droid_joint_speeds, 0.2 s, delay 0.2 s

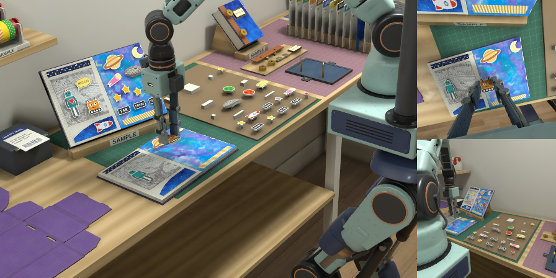R joints -33 43 10 91 -9 48 45, 448 345 78, -1 -1 -100, 3 -100 1, 32. Torso joints 354. Base. Camera -633 1444 917, 57 -66 -49, -77 -63 -4

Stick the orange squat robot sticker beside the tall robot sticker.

[-0.21, 0.17, -0.01, -0.20, -0.01, 0.03, 0.19, 0.80, 0.000, 0.000, 0.000, 0.00]
